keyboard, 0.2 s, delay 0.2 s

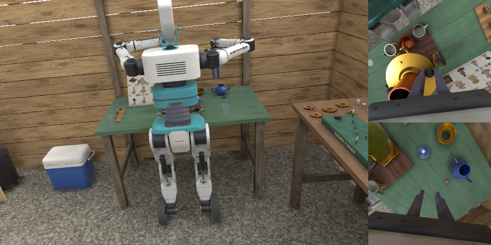R 184 661 2067, 0 100 0, 74 0 68, 35. L -179 599 1992, 0 100 0, -92 1 39, 26. Base. Camera 1619, -4 45 89, 100 10 0

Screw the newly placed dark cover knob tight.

L> e24 x6
